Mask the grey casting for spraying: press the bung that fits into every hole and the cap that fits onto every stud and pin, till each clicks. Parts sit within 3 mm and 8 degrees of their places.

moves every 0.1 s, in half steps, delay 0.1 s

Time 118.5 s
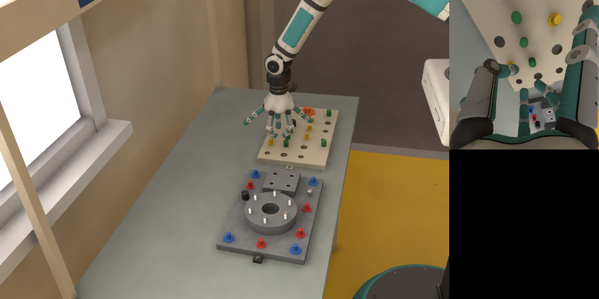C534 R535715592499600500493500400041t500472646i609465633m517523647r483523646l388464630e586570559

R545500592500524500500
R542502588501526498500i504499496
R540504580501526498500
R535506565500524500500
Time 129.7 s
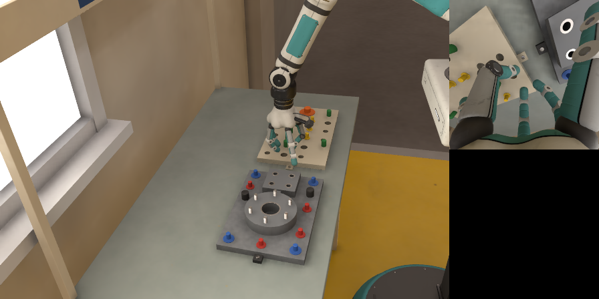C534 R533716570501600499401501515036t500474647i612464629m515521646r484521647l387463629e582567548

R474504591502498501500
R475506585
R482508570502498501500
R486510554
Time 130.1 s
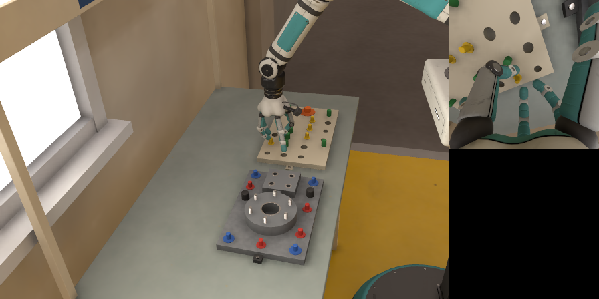C534 R527717588501600499401501514036t500474647i612464629m515521646r484521647l387463629e582574557

R492510535
R496510519
R499506506
hold
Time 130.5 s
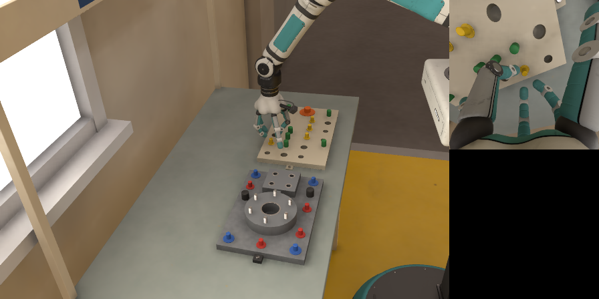C534 R526720593501600500401501514036t500474647i612464629m515521646r484521647l387463629e581578560

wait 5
R501498498
hold
hold
hold
R503514499t500504500m499498501r503497500
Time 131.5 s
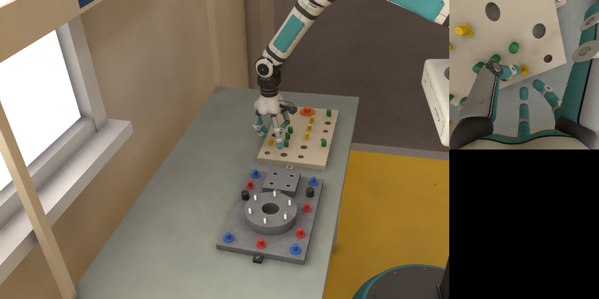C534 R525720593500600500401500514036t500474647i612464629m515521646r484521647l387463629e581578559

R503528499t500505500m498497501r504496500
R503530499t500505500m497496500r504495500
R500522500t500506500m496495500r503495500
R503516499t500505500m496495500r503495500
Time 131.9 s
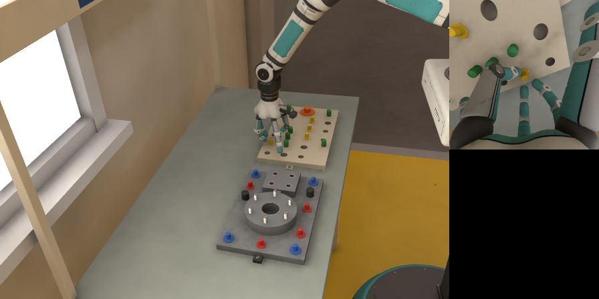C534 R526725593501600500401501514026t500479647i612464629m513518647r488517647l387463629e579583560

R503510499t500505500m497496500r503495500
Rt500506499m496495499r504495499
Rt500506499m496495499r504495499
Rt500505500m497495500r504495500
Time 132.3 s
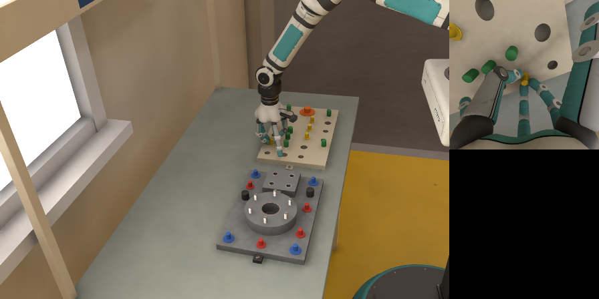C534 R526727593500600500401500514013t500486646i612464629m509512647r492512647l387463629e579584561

Rt500501500m497496500r502497500
Rt500502498m499498498r502498498
R503494499t500506496i495501504m497496496r503496496l504501504
R502488501t500508495i494502505m496496495r504495495l506502505
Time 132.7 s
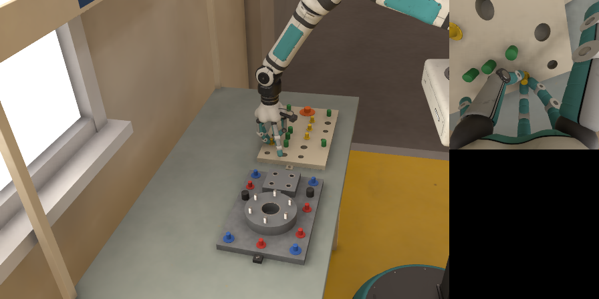C534 R526727593500600500401500514009t500487647i612464629m508510647r493510647l387463629e579584561

R500480500i494502505l506502505
R502470497i494502505m496495497l506502505
R503450486i494502505l506502505
R506436469500498500500i494502504l506502505
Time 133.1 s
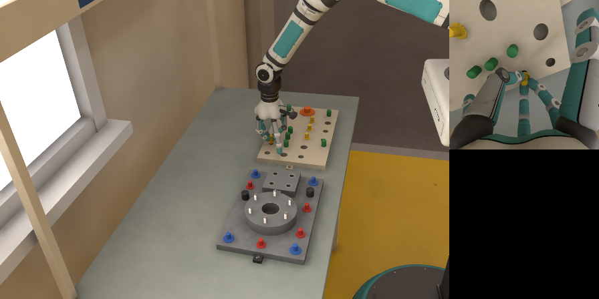C534 R526722592500600500401500514008t500488646i605466636m507510646r493509646l394466635e581578559

R507438438i494502504l506502504
R510452412500498500500i494502504l505502503
R513470399i493502504
R515484396498498499500i493502504l505502503
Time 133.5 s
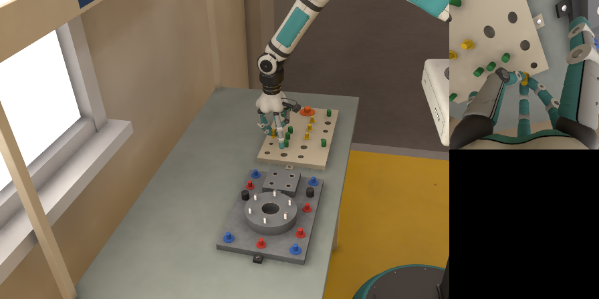C534 R527710578500600501401500512008t500488646i598468640m507510646r493509646l402468641e583566549

R514494393i494502503l506502503
R514496393500498500500i495502503
R513498395500496500500
R515500396i497501501l504501502
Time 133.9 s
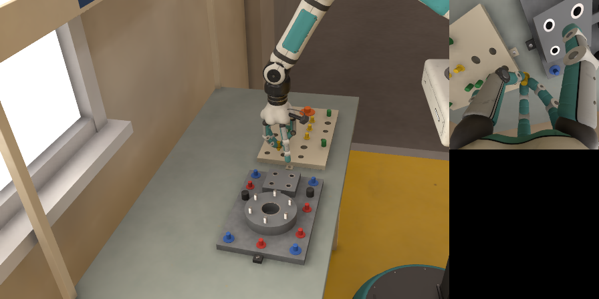C534 R530709554500600501401500511008t500488646i591470644m507510646r493509646l408470644e583560536

R514502398
R513504404497498501500
R512508422
R508510440500498500500
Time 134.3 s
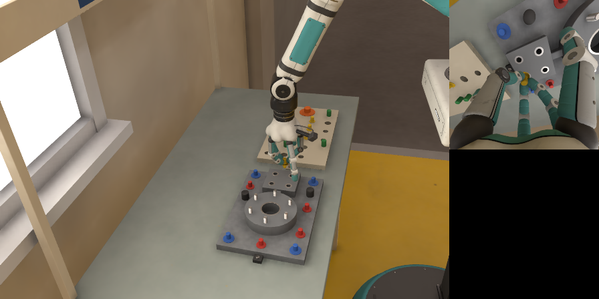C534 R532710532500600500400500509008t500488646i589471645m507510646r493509646l410471645e582559525

R506512460
R506512478
R504508493
R502502501497500501500
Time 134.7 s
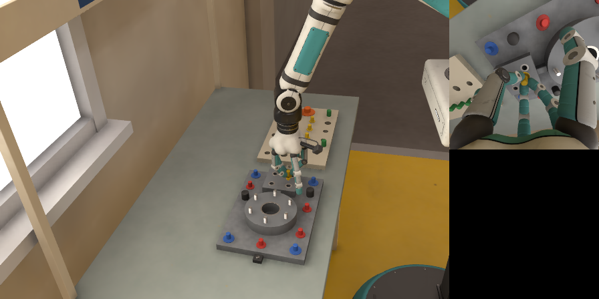C534 R533713525500600501400500509008t500488646i589471645m507510646r493509646l411471645e580560522

hold
R503498502
hold
R502506501
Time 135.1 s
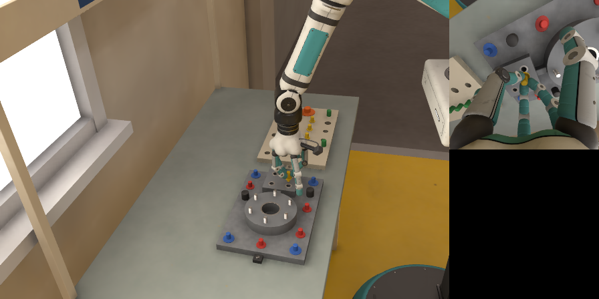C534 R533713525500600500400500509008t500488646i589471645m507510646r493509646l411471645e580560522

R501514503
R503518504
R503516502
R502512501
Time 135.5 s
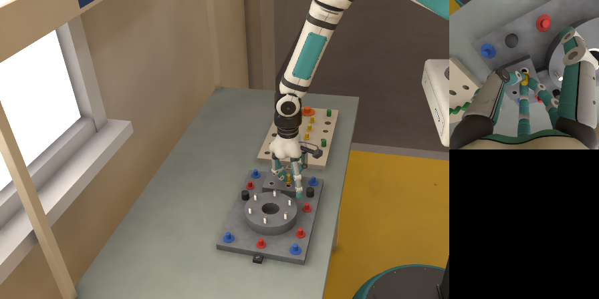C534 R533717525500600500400500509008t500488646i589471645m507510646r493509646l411471645e578563522

R502508501
R502506501
R502504501
hold
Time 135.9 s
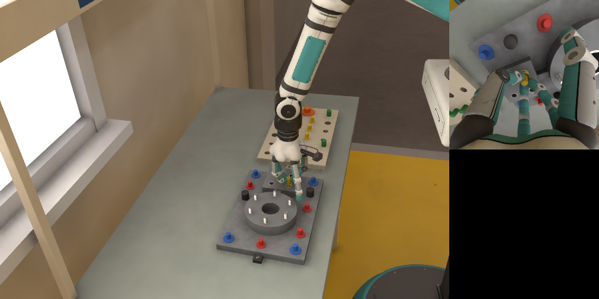C534 R533719525500600500400500509008t500488646i589471645m507510646r493510646l411471645e577564522

R503500502
hold
hold
R502506501t500509495i502499499m494494495r505494496l499500499
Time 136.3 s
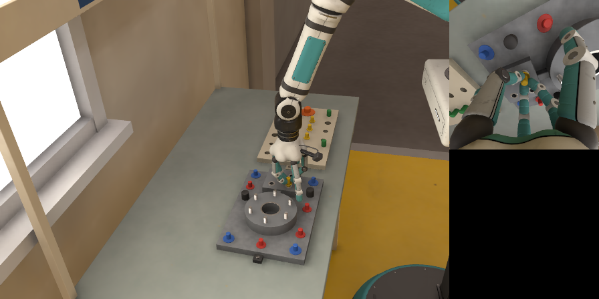C534 R533719525500600500400500509008t500488646i589471645m507510646r493510646l411471645e577564522

R502512501t500515491i504499499m491489492r508489493l497499498
R503514502t500519488i502499499m488485489r510486490l498499499
R503514502r511485489l499500500
R503516502i498501501m489485488l501500501
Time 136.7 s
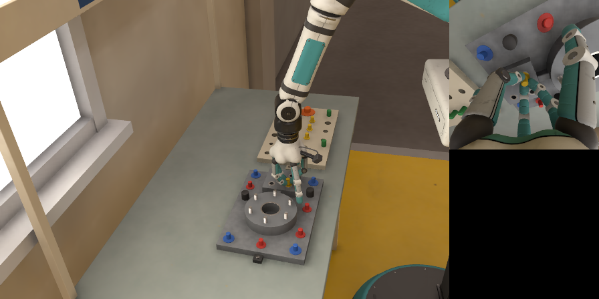C534 R533720525500600500400500509007t500489645i591470644m507510646r493509646l408470644e576566522

R503520502l502501501
R504524500m490485489
R504522500
R504522500
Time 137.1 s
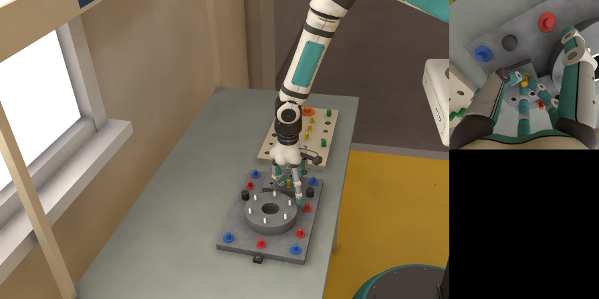C534 R533722525500600500400500509006t500489645i590471645m507509645r493508645l411471645e576567522

R503520499500500500500
R503510499
R503500499
R502496501
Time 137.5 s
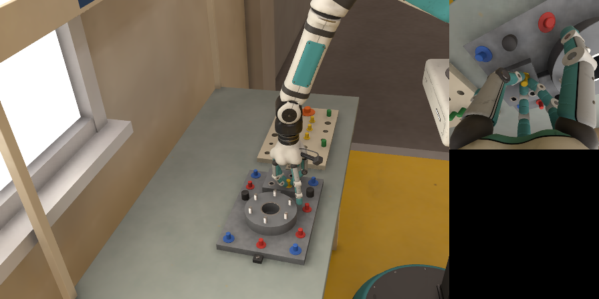C534 R533722525500600500400500508007t500489645i590471645m507510645r493509646l411471645e576566522

R502494501
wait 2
Rt500515491i499500500m492489492r509489492
R502498501t500505497i499500500m497496497r503496497
Rt500499500i501500500m501500500r500501500
R502494501i501500500m500501500
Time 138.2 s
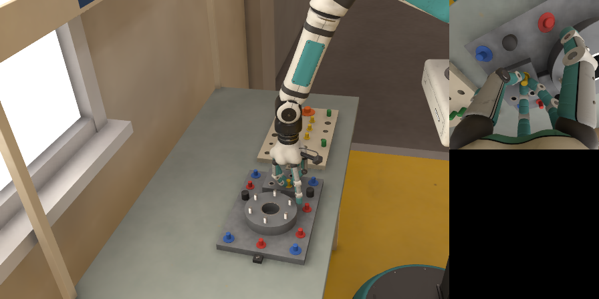C534 R533721525500600500400500509009t500487646i589471645m507510646r493509646l411471645e576566522

R503486499t500499500m500501500r500501500
R503474502m500501499r500500499
R509462517500496500500t500498499m502502499r498502499
R514456536500494500500t500493499i507497496m504505500r495506499l492497496
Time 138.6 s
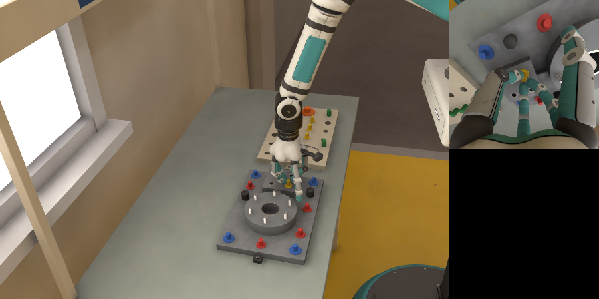C534 R534716526500600500400500507012t500486646i590471645m508511645r492510646l411471645e579562523

R523468566500492500500t500493500i513495492m505506501r495507500l487496492
R530486590500492500500i513496492r496506501l487496492
R536498600500492500500t500497501i513496491l487496491
R535498602500490500500i511496491l490497492
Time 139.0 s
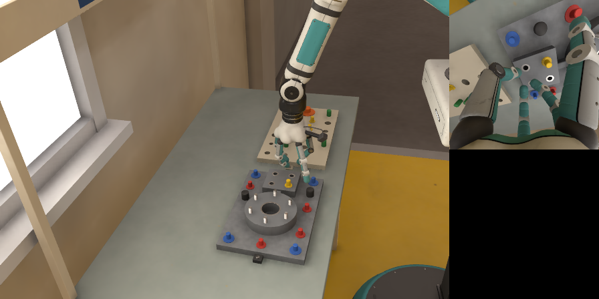C534 R539712543499600500400499501027t500479646i603467637m512517646r487517646l397467637e584558533

R535498602501490498500i509497493l491497493
R537498601501492498500l494498495
R537500601502490501500
R536500600502490501500i501500499
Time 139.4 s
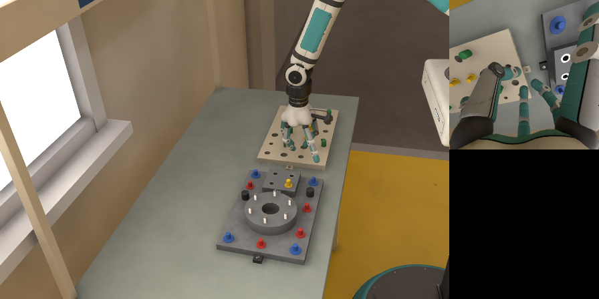C534 R547712565500600499400499494028t500478647i612463630m513517646r487518646l388464630e588558547

R536500600501492498500
R534498599501492498500
R533500596502490501500
R531504588502490501500
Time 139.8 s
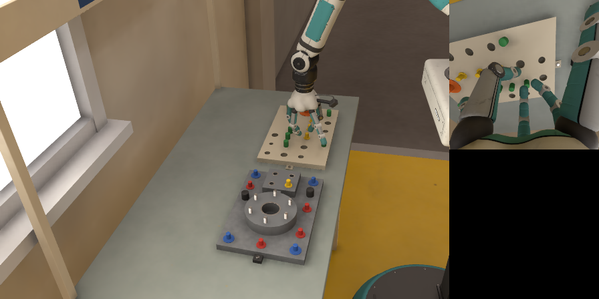C534 R554712587499600499401499487028t500478647i613464629m513517646r487518646l388464630e594560559

R525518567501492498500
R518532542501494498500
R510532519
R503522506
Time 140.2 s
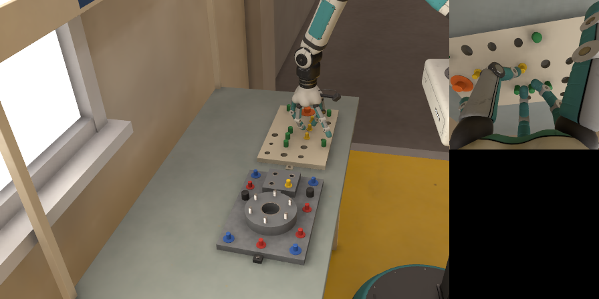C534 R558718598500600499402500482028t500478647i613464629m513517646r487518646l388464630e594566566

R503510499
R503504499
hold
hold
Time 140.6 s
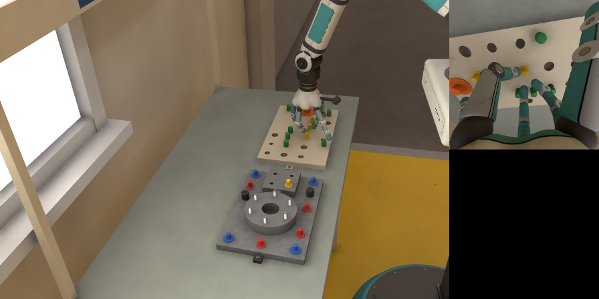C534 R558720598500600500402500482028t500478647i613464629m513517646r487518646l388464630e594567567

R501512498t500502500m499499500r501499500
R501524498t500505500m497496500r503497500
R501528498
R501524498t500505500m497496500r503496500
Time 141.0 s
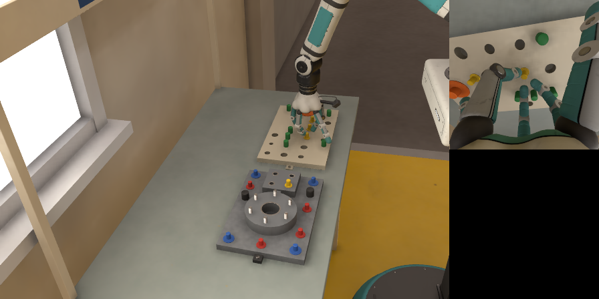C534 R558724598500600500402500482021t500482647i613464629m511515647r489516647l388464630e592570568

R501516498t500505500m497496500r503496500
R503510499t500505500m497496500r503496500
Rt500505500m497496500r503496500
Rt500505500m497496500r503496500
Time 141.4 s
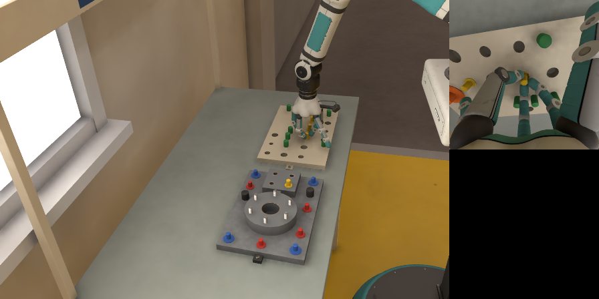C534 R558727598500600500402500482011t500487647i613464629m508511647r492512647l388464630e591573569

R500498500t500501500m499499500r501499500
Rt500504497i499500501m498497497r502497497l501500501
Rt500507495i494502505m496494495r504495496l505501504
R503494499t500508495m495494495r504494496l506502505
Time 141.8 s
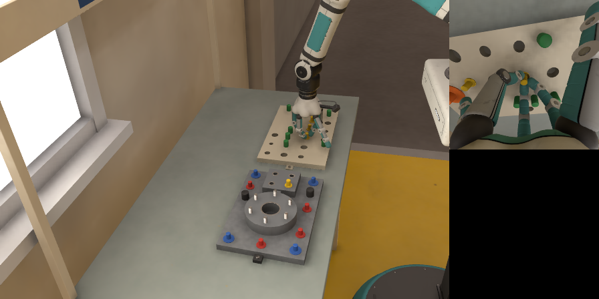C534 R557727598500600500402500482009t500488646i612464630m508510647r492511646l389464630e591573569

R503488499i494502505l506502505
R503480499i494502505l506502505
R500470496i494502505m496495497r504495497l506502505
R496452486500498500500i494502504l506502504
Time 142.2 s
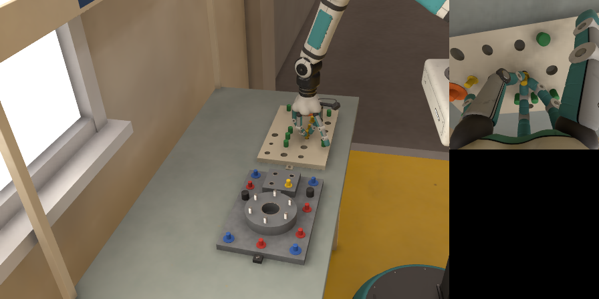C534 R557723598500600500402500482008t500489646i604466637m507510646r492510646l396466637e592569568

R488436473i494502504l506502504
R474438449500496500500i493502504l506502504
R461452426500494500500i493502504l507502504
R456470411500494500500i493502504l506502504
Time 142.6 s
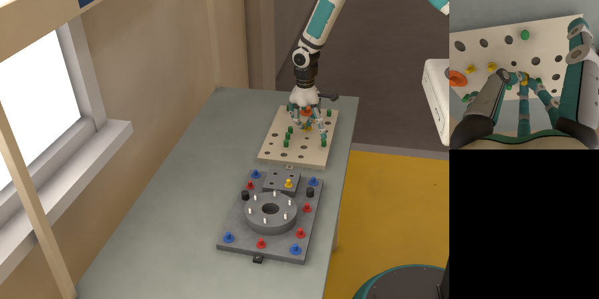C534 R552711587500600500402500479008t500489646i596469641m507510646r492510646l403469641e593560558

R453484407500496500500i493502503
R453494407498496499500i495502503l503501502
R451496408497494501500l501500500
R453498407499494502500
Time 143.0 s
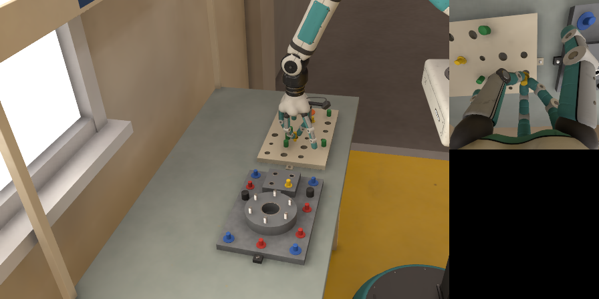C534 R541709567500600500403500476008t500489646i590471645m507510646r492510646l408470644e588558546

R453498407499494502500
R453498407500494500500l502501501
R452500409500494500500
R455502413497494501500
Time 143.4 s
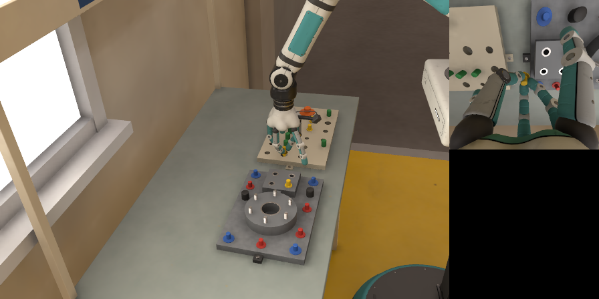C534 R530709547500600501404501471008t500489646i589471645m507510646r492510646l409470644e582560534

R461506418497496501500
R466508433499496502500
R472510448499494502500
R484512468
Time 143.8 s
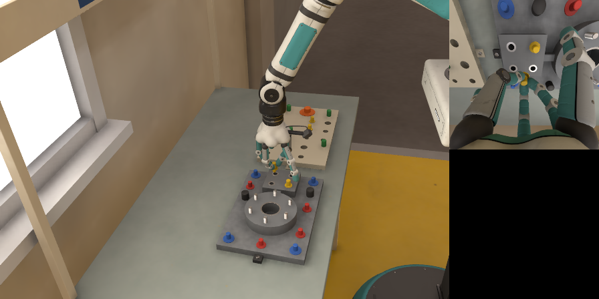C534 R522711531500600501405500468008t500489646i589471645m507510646r492510646l410471645e578563525

R493512484
R499506493
R501500498
hold
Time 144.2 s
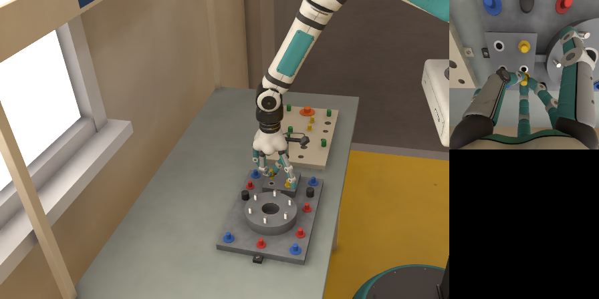C534 R521713528500600500406500467008t500489646i589471645m507510646r492510646l410471645e577565524

hold
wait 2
R502498505
hold
hold
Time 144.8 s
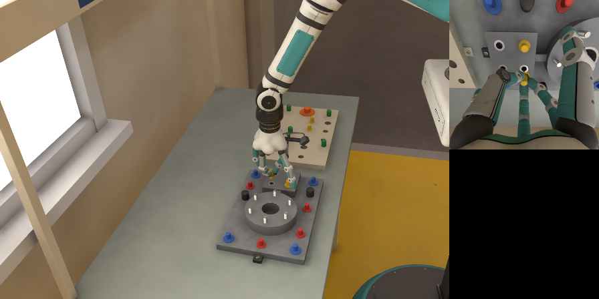C534 R521713529500600500405500467009t500488646i589471645m507510646r492510646l410471645e577565524

Rr505495496l501500500
hold
hold
R504506500
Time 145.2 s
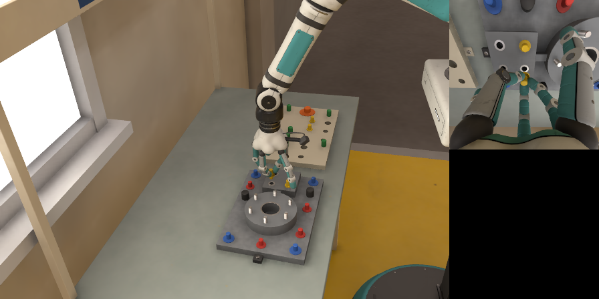C534 R521713529500600500405500467009t500488646i589471645m507510647r493511646l411471645e577565524

R504514500
R503516502
R503516502
R503512502
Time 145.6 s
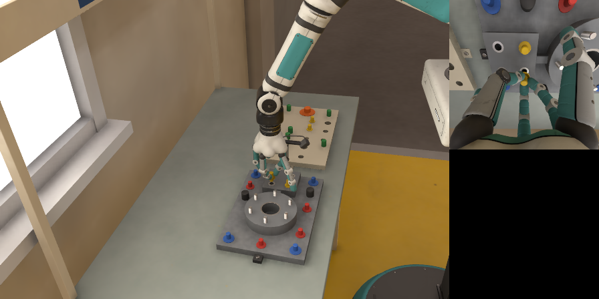C534 R521717529500600500405500467009t500488646i589471645m507510647r493511646l411471645e575568524

R502508501
R502506501
R503504502
R503502502
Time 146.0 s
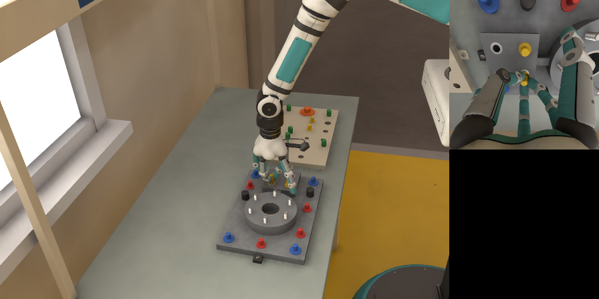C534 R521718529500600500406500467009t500488646i589471645m507510647r493511646l411471645e575569524

hold
hold
R502506501t500509495i501499499m495493495r506494495l499500499
R502512501t500515491i503499498m491488492r509489492l497499499
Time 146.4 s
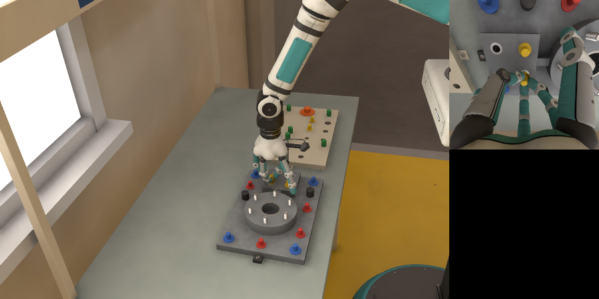C534 R521719529500600500405500467008t500489646i589471645m507510646r493510646l411471645e574569524

R503514502t500519487i502499499m489485488r512486489l498499499
R503514502i500500499l499500500
R503516502i499500501m488485488r511486489l502501501
R503520502i498501501
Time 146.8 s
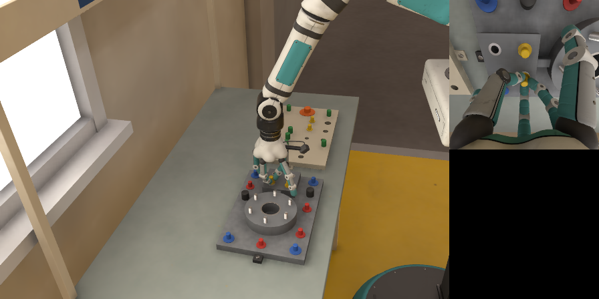C534 R521721529499600500405499467007t500490645i590471644m507510646r493510646l409470644e573571524

R506524501
R504522500
hold
hold
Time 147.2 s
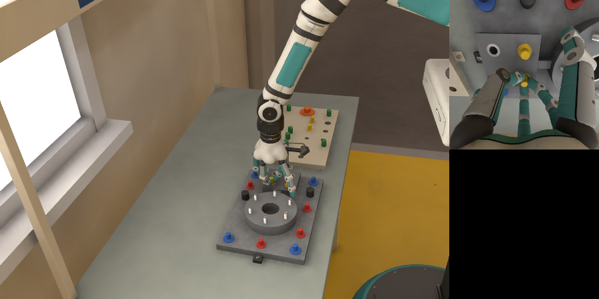C534 R521722529499600500405499467007t500489645i589471645m507509645r493510645l410471645e573572524

R503510502
R503498502
R503496502
R503494502
